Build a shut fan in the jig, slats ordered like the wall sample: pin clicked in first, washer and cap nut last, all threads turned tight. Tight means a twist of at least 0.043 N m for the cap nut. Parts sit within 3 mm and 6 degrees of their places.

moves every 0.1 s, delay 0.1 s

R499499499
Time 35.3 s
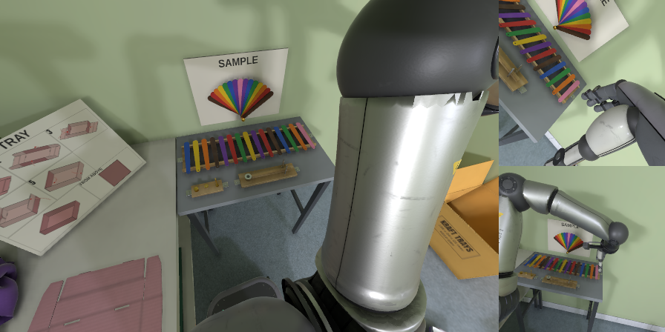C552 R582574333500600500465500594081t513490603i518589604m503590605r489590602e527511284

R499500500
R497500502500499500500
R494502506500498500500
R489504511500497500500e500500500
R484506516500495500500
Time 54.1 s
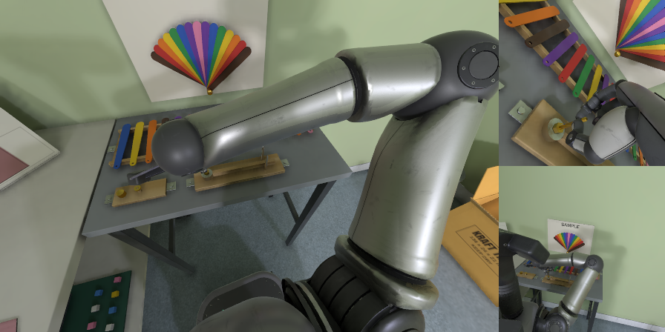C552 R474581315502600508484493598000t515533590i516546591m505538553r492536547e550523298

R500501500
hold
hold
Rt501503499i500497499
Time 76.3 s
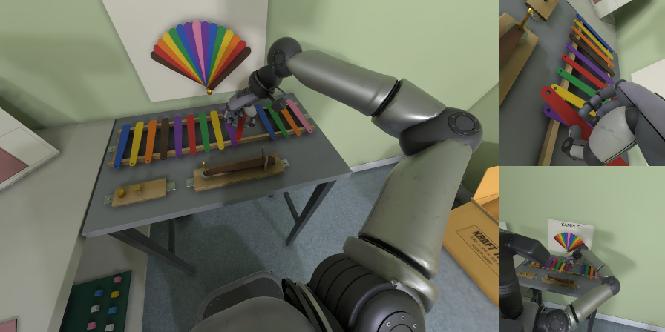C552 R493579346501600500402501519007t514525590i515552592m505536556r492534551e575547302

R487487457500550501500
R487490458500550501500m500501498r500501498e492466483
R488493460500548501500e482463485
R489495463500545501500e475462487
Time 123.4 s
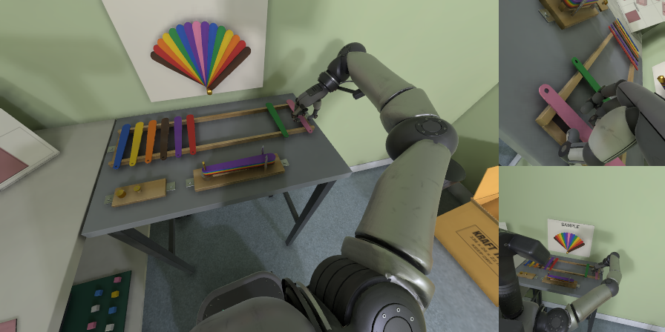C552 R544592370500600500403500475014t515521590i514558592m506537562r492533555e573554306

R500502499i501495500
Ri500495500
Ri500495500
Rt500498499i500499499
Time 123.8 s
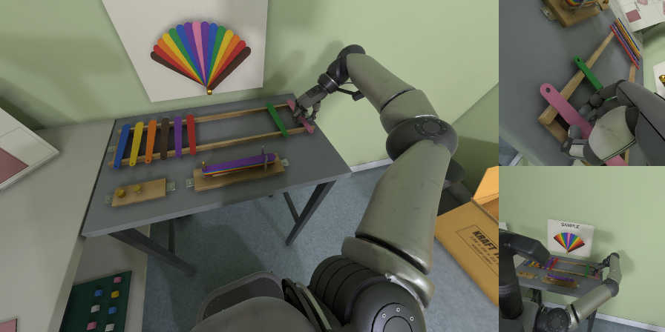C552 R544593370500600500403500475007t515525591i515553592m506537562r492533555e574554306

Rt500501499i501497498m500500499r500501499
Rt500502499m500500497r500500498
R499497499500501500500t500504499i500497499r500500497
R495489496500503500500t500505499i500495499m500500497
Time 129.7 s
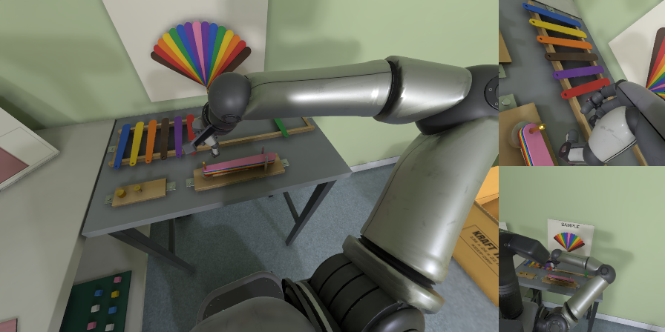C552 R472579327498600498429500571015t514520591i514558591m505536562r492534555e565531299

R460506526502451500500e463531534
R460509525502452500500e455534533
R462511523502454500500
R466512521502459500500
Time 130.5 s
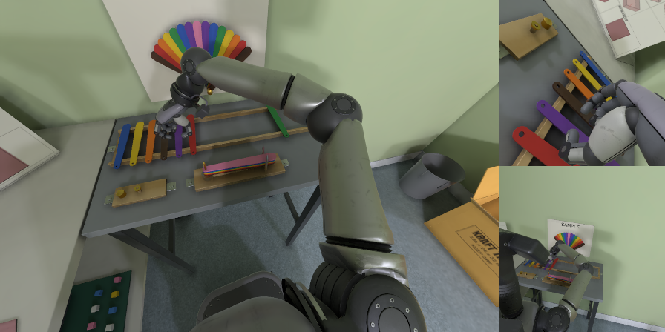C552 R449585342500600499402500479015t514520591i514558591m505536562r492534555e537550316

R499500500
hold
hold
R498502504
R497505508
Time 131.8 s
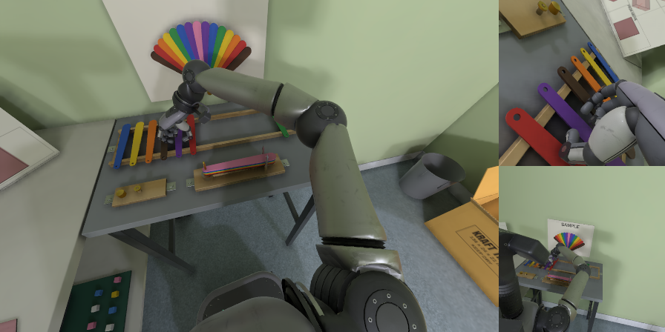C552 R447592345500600500403500475012t514522590i514556591m505536562r492534555e534554317

Ri500495500
Ri500495500
R500500499t500498499i500499499
Rt500501498i500497498m500500499r500500499
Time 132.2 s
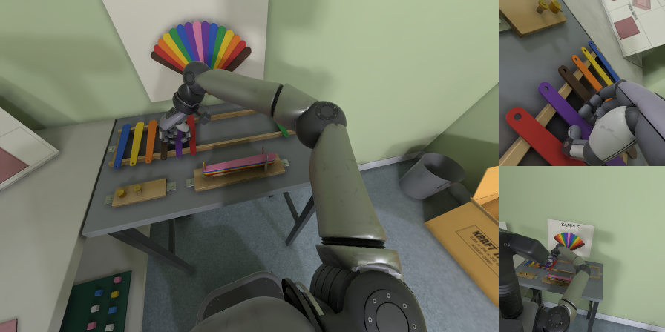C552 R447593345499600500403499475007t514525591i515552592m505536562r492534555e534554318

Ri501497498m500500497r500500498
Rt501504499i501496499r500500497
Ri501495499m500500497
R501494498500501499500t501504498m500500497r500500498
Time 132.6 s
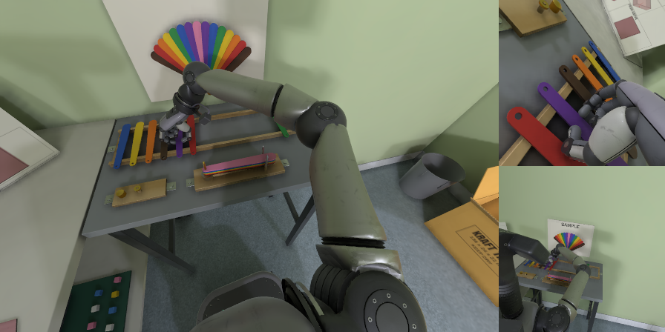C552 R447593345500600500403500475007t515524590i515552592m506537559r492534553e534554318

R503484496500504499500r500500498
R510472492500512500500m500500497r500500498e519484495
R520465485501524500500e537474490
R529465480501533500500i501494497m500500498r500500498
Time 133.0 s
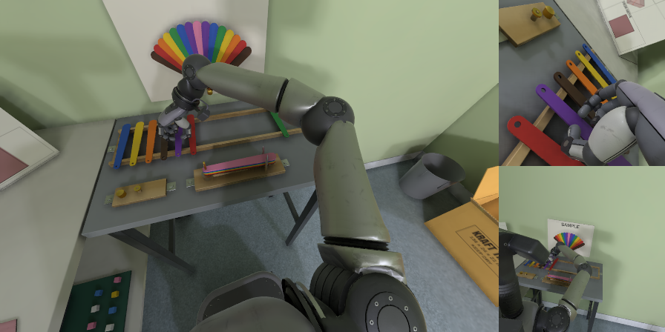C552 R449587343500600500401500483007t515525590i515552592m506537556r492534550e536551317

R534470476500539500500
R535477475500541500500t499504499m500501498r500501498
R535483474500542500500e542468469
R535486474500542500500
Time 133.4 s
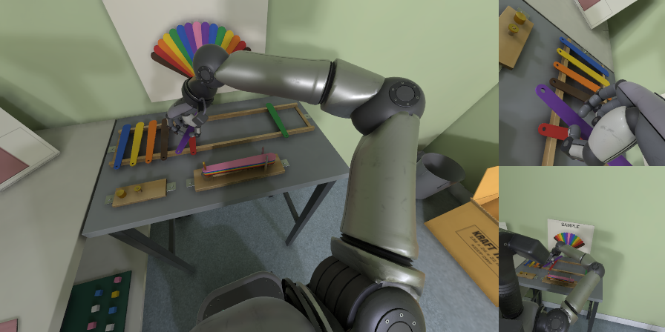C552 R461578336501600501404500528007t515525590i515552592m506537554r492534548e552539310

R535489474500542501500
R536490475500542501500r500501499
R535492475499542500500
R534494476499541500500e513481472
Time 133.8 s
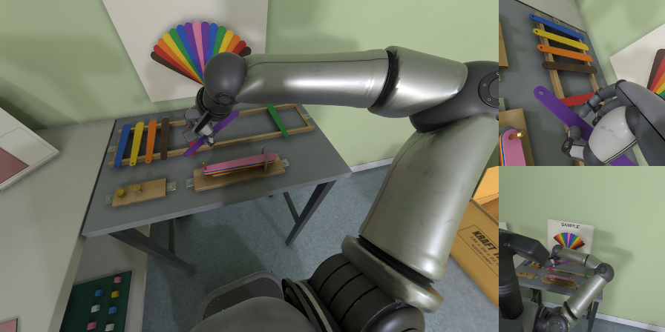C552 R475574327500600501434500575008t514524591i515552592m506538553r492535547e565528296

R532497478500539500500e509486478
R527499481500532500500e507494488
R519501486500524500500e504498495
R511502491500515500500e501500499
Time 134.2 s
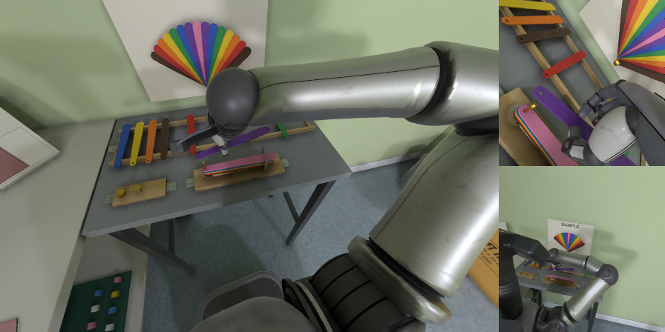C552 R484573320500600500466499594008t514524591i515552592m506538553r492536547e568524291

hold
hold
hold
R499500500499500499500
hold
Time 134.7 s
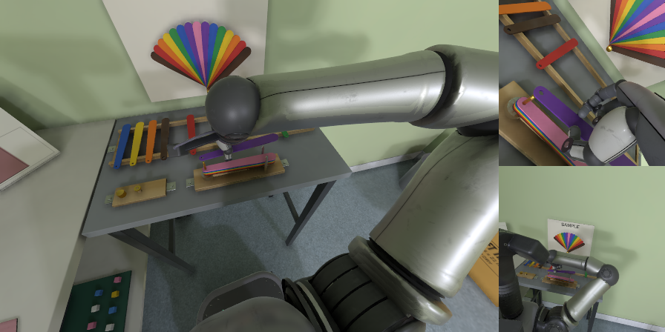C552 R486574319500600501475499597008t514524591i515552592m506538553r492536547e568524290

hold
R499499499500500500500
R499503499499502503500
R499509498498504508500
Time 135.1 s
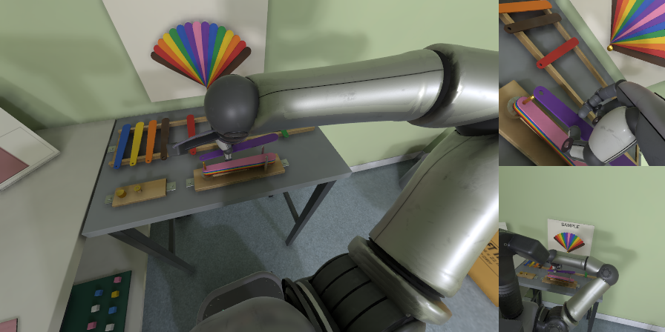C552 R487574319500600500475500597008t514524591i515552592m506538553r492536547e568524290

R500513498497505509500
R500512499498504507500
R499510499t501505498i500495498r499501500
R499509499
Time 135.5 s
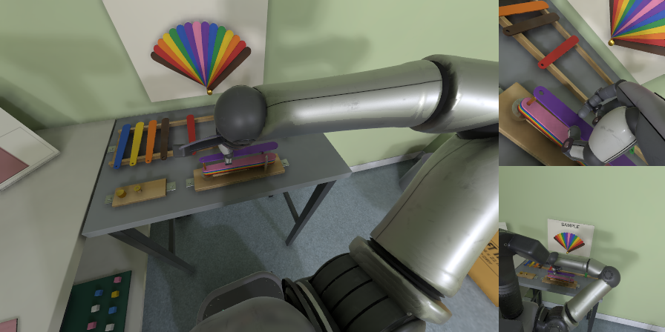C552 R486577319491600497480501598008t514524591i515552592m506538553r492536547e571527291

R499507500
hold
R499503500
hold
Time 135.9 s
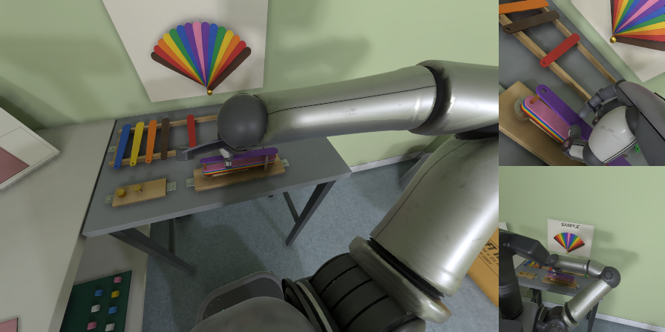C552 R486579319490599497480501598007t515525590i515552592m506538553r491536547e571527292

hold
hold
hold
R499503500
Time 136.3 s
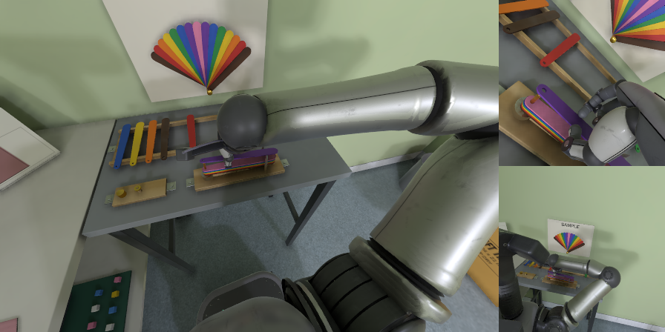C552 R486579319490599497480501598007t515525590i515552593m506538553r491536547e571527291

hold
hold
R499503501t500503500i501494497
hold
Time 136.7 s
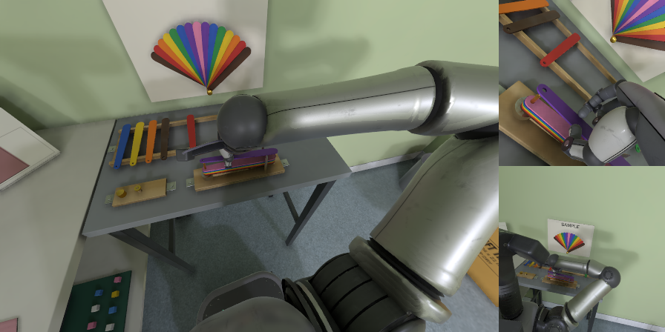C552 R486579319490599497480501598007t515525589i515552593m506538553r491536547e571527292

R500504501
hold
hold
R499503500
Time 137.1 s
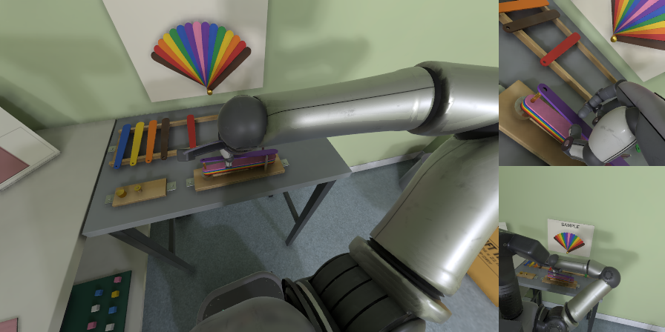C552 R486580319490599497480501598007t515525590i515551592m506538553r491536547e571527292

hold
hold
hold
R499491500
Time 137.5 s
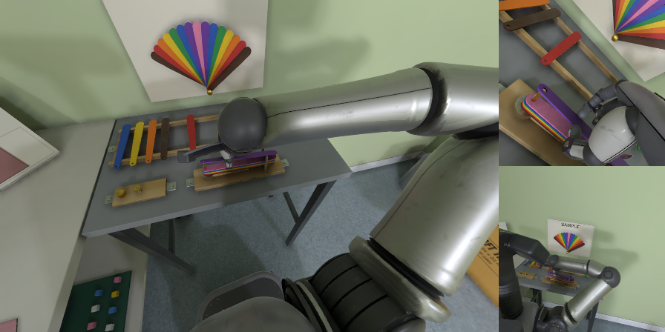C552 R486581319491600497480501598007t515525590i515551592m506538553r491536547e571527292

R499484500
R499480500
R499482499
hold
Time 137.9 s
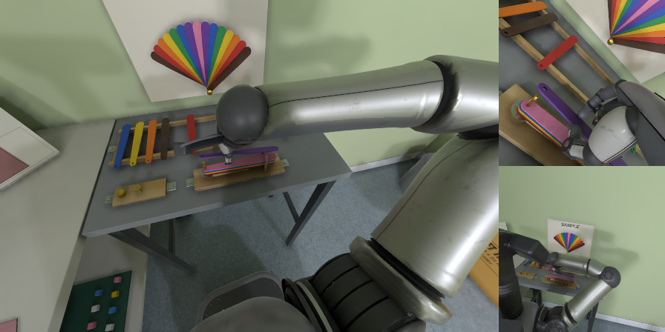C552 R486576319490600497480501598007t515525590i515551592m506538553r491536547e571526291

R499494499
hold
hold
hold
R500509501505491507500
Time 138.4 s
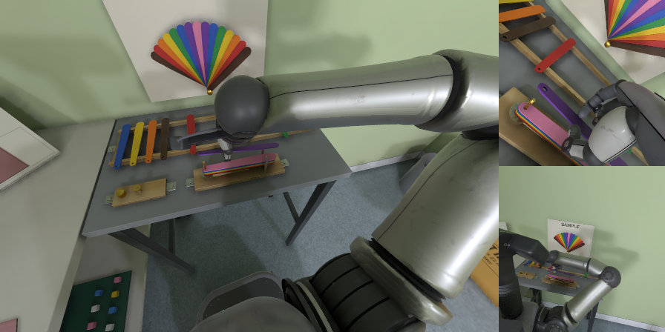C552 R486574319491600497480501598007t515525590i515551592m506538553r491536547e571526290

R500518501508484512500e530533504
R500520500507485512500
R500515499504492507500
R498510499
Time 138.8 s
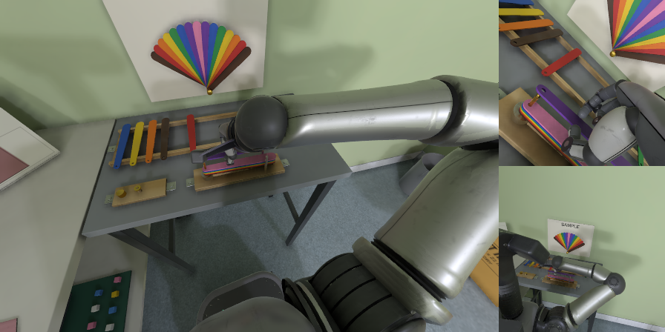C552 R486578319481598502468492594007t515525590i515551592m506538553r491536547e578533291

R498509499t500505499i501495498
Rt500503499i500497499
Rt500498501i500501502m500500502r501499502
Rt500502501i500498502m500499509r501497509
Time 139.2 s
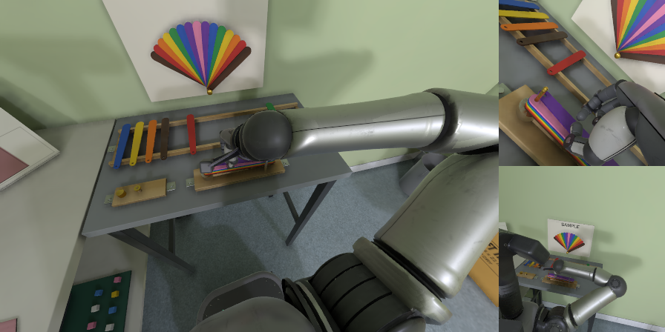C552 R486581319478598503466490594000t515529589i516546590m506538553r491536547e579535291

R499500499t500503501i500497501
Rt500505501
Rt499505500
Rt500495500i499509500
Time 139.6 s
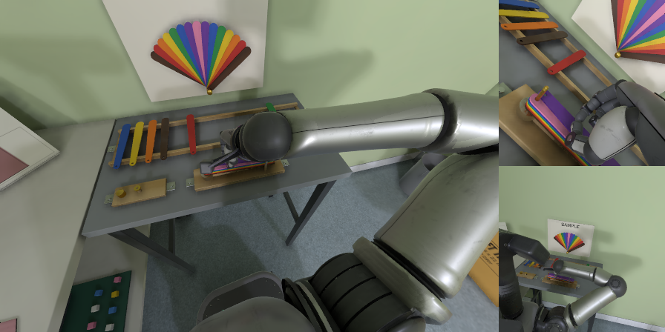C552 R486581319478598502466490594000t515532591i516543591m506536562r492533556e579535291

Rt499487501i498515500
Rt500488501
hold
Rt500498499
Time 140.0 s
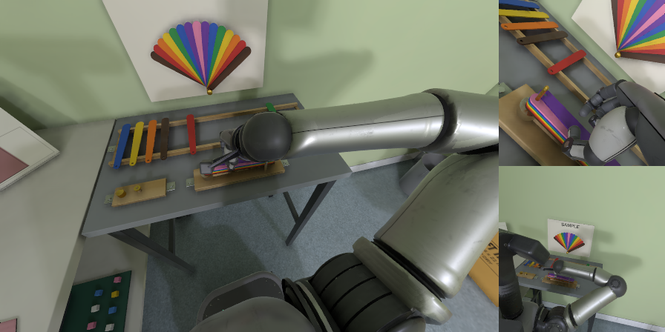C552 R486581319478598502466490594011t514523591i514556592m506537562r492533556e579535291

hold
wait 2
R500488500498502497500
R500477499496505493500
R500470497491511484500
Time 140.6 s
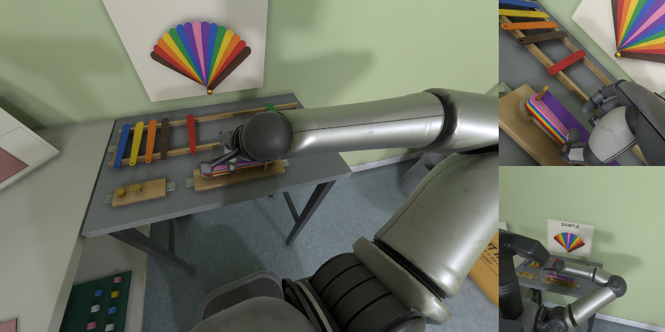C552 R486581319479598502467491594014t514521591i514558592m506537562r492533556e579535291

R499472495487515477500
R499484494488514479500
R499496495491510485500
R500503497496506492500
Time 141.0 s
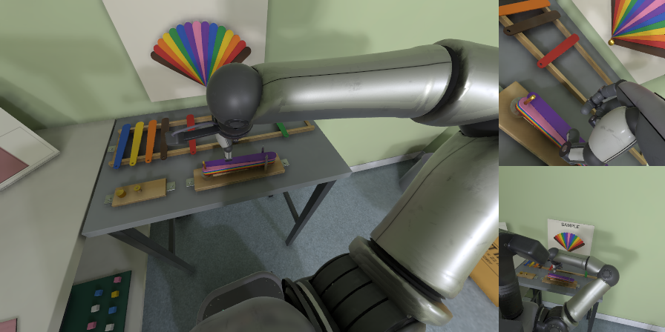C552 R487572317502600490482510598014t514521591i514558592m506537562r492533556e566522290

hold
hold
hold
R499506500
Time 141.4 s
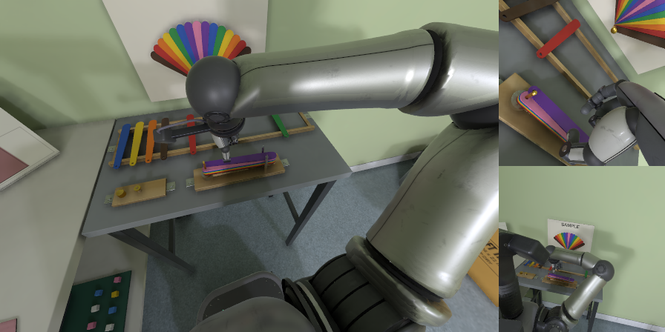C552 R487573317506599488487513598014t514521591i514558592m506537562r492533556e563521290

R499511499
R499515499e500505506
R499516499
R499515500
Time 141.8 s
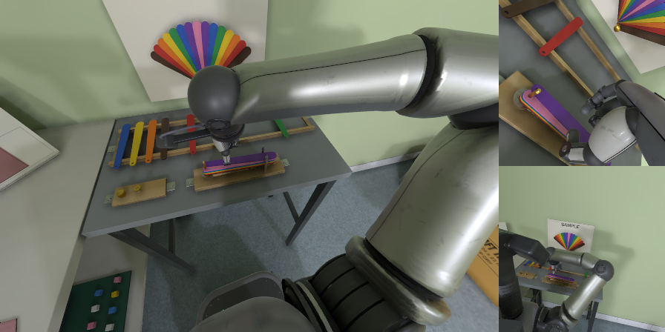C552 R487576317506599488487513598014t514521591i514558592m506537562r492533556e563521290

R499513500
R499510500
R500507499t500504500i500496500
Rt501505500i501495500
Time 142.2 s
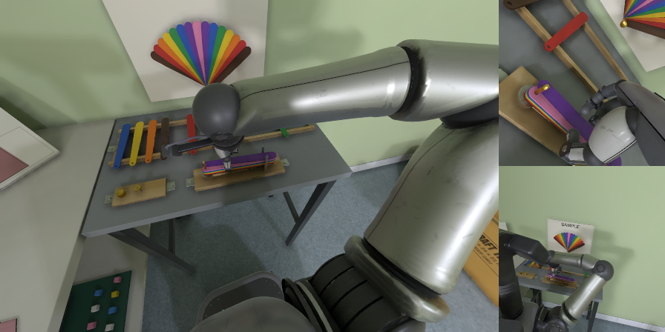C552 R487580317506599488487513598014t514521591i514558592m506537562r492533556e563522292

R499502500i501495500
Rt500502500i500495500
R499500500t500501500i501495500
Rt500501500i501495500
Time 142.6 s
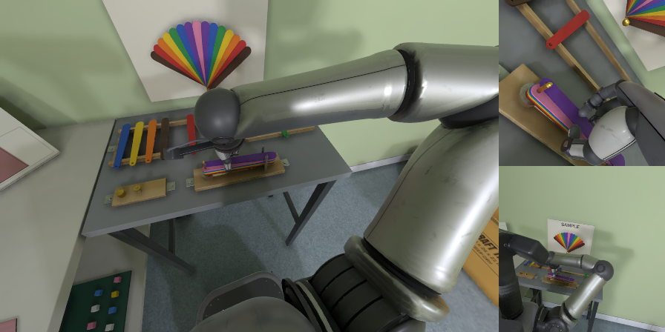C552 R487582317506599488487513598006t515526591i515553592m506537562r492533556e563522292

Rt500502500i501495500
Rt500503500i500495500
Rt500504500i500495500
Rt500504500i500496500
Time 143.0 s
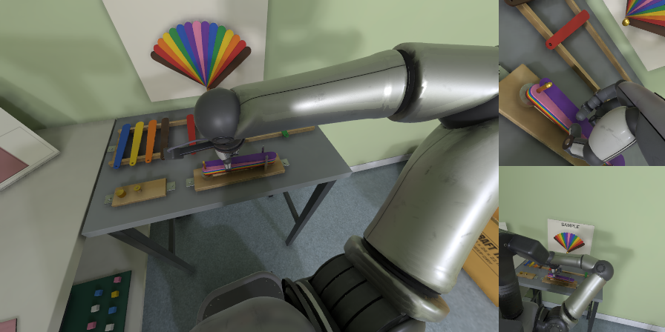C552 R487582317506599488487513598000t515528591i516546592m506537562r492533556e563522292

Rt500504500
R499500499499499500500t500504500
Rt500504500
Rt500505499i500499499
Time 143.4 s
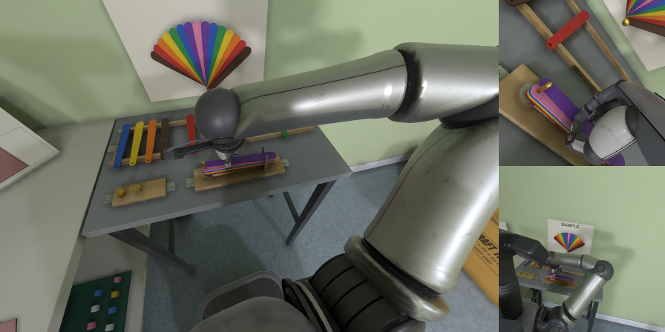C552 R487582317506599488486513598000t515532591i516543592m506537562r492533556e563522292

R499499500500500500500t500502498i501497498r500500499
Rt500502498m500500498r500500498
Rm500500497r500500497
hold
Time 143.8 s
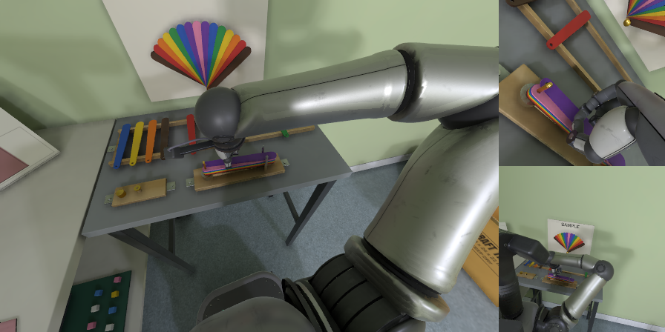C552 R487582317506599487486514598000t514534590i516543592m506537561r492534554e563523292

Rt500498500i499502500m499500500r500500499
Rt500492501i499510500m500500502r500500502
Rt500488501i498515500m500500502
Rt500489501m500500502r500500502
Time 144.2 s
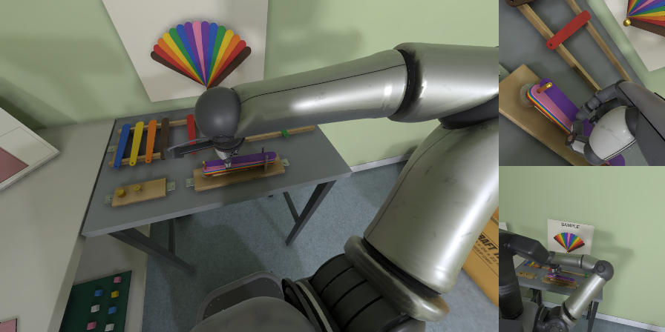C552 R487582317506599487486514598001t514529591i516548592m505537561r492533554e563523292

hold
Rt500497499
hold
R499497499
R499485499
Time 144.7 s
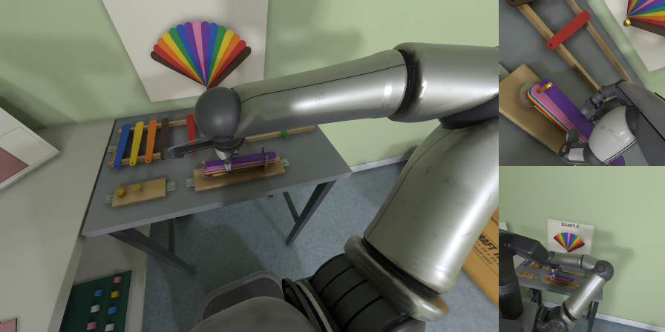C552 R487582317506599487486514598014t514520591i514558592m505537562r492533555e563523292

R499475499
R500477499
hold
hold
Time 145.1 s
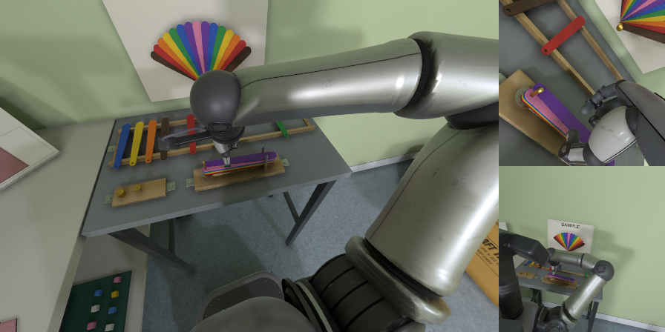C552 R487576317506599487486514598014t514520590i514558592m505537562r492533555e563521291

hold
R499498499
R497493499497500499500
R496487499493501497500
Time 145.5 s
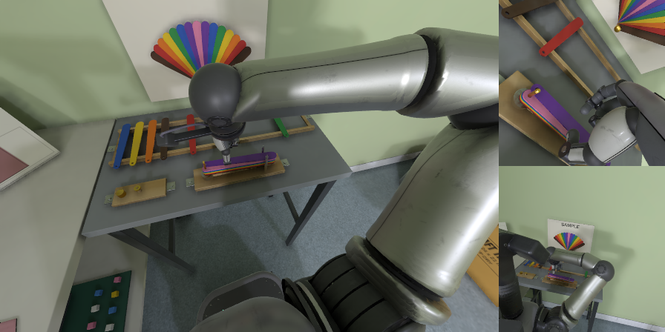C552 R487574317506599487486514598014t514520590i514558592m505537562r492533555e563521290

R496487500491501496500
R496490500492501497500
R497495499495500498500
R498498499497500499500
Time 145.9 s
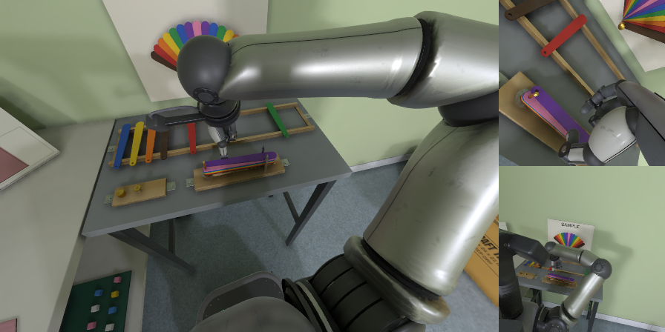C552 R486571317510597478488523596014t514520590i514558592m505537562r492533555e561520291

hold
hold
hold
R500505500e501504504
R500511500
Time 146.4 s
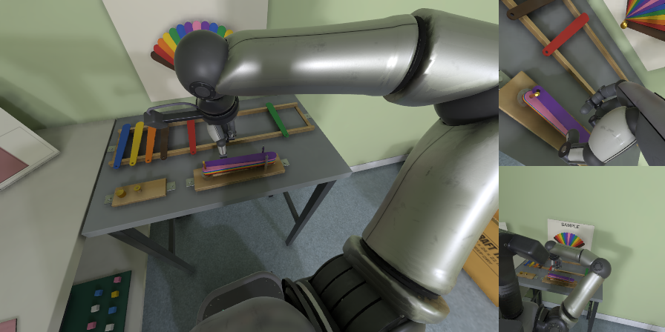C552 R486570316510597476488525596014t514520590i514558592m505537562r492533555e560520291

R500515500
R500516500
R499515499
R499513499
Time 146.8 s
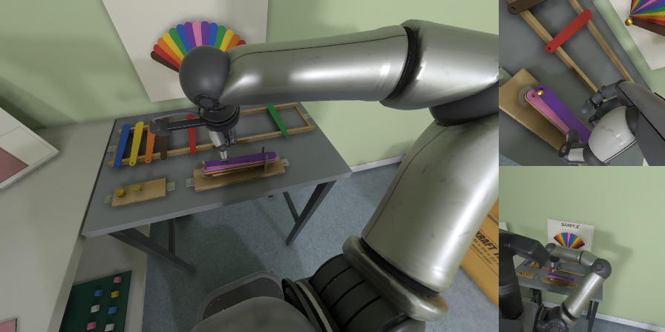C552 R486575317510597476488525596014t514520590i514558592m505537562r492533555e560521293

R499510499
R499507500t500504500i500496500
R499504500t500505500i500495500
Ri500495500
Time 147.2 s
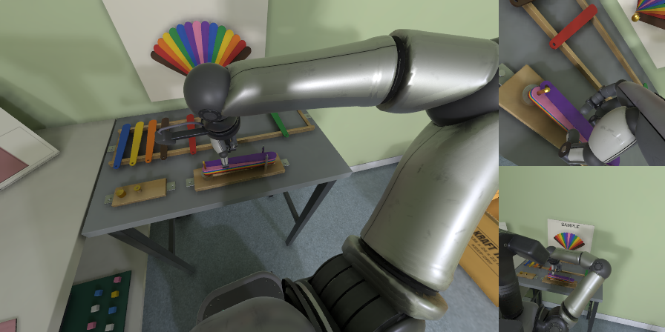C552 R486579317510597476488525596012t514522590i514556592m505537562r492533555e560522293

Ri501495500
R500500499t500502500i501495500
Rt500502500i501495500
Rt500503500i500495500
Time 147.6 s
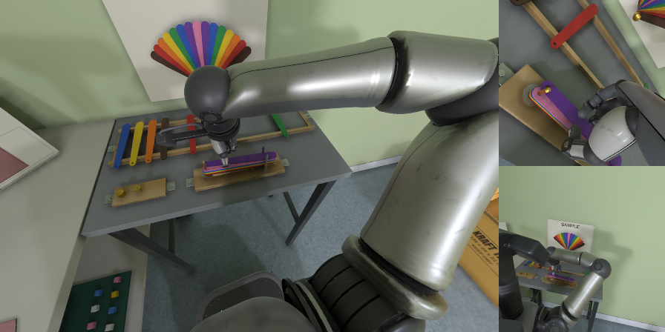C552 R486579317510597476488525596005t514526590i515551592m505537562r492533555e560522293

Rt500503500i500495500
Rt500503500i500495499
Rt500504500i501496499
Rt500504500
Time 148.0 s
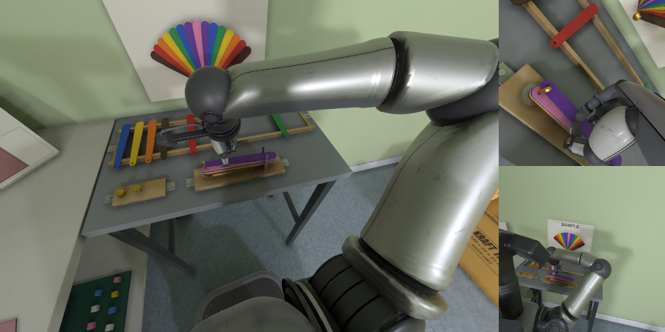C552 R486579317510597476488525596000t514529590i516545592m505536562r492533555e560522293

Rt500504500
Rt500504500i500499500
Rt500505500
Rt500501499i500498499
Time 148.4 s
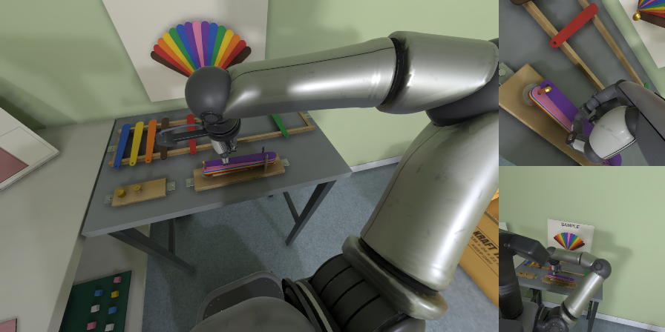C552 R486579317510597476488525596000t514533591i516543592m505536562r492533555e560522293

Rt501502498i501496498m500500498r500501498
Rm500500497r500500498
Ri500497499m500500498r500500498
Rt500499500i499502500
Rt500493500i499510500m500500502r500500501
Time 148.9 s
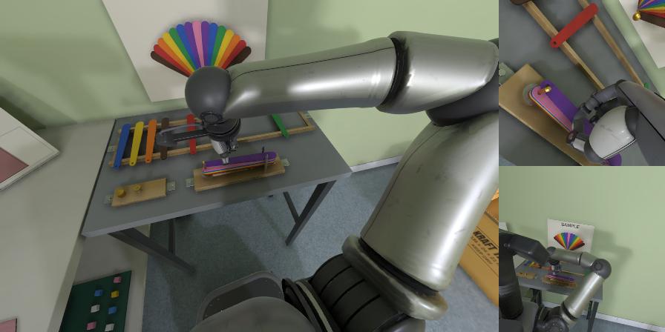C552 R486579317510597476488525596000t515533590i516542592m505537560r492534553e560522293

Rt499488501i498515500r500500502
Rt499489501i498513500m500500502r500500502
Rt500493501
Rt500497499
